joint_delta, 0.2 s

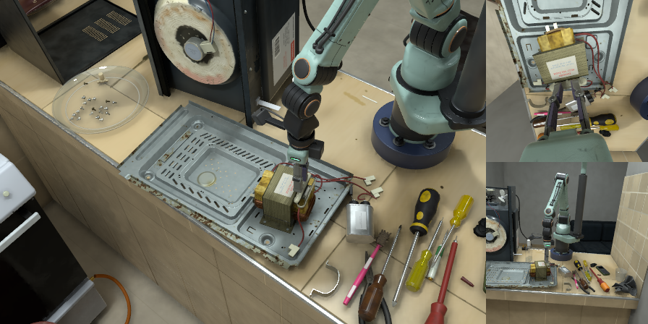R joints -38 27 -9 125 -5 29 59, 268 159 113, 0 0 -100, -46 -89 0, 16. Camera 364 733 873, 1 -64 -77, -99 9 -8

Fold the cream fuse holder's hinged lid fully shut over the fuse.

R493499505510503492509500
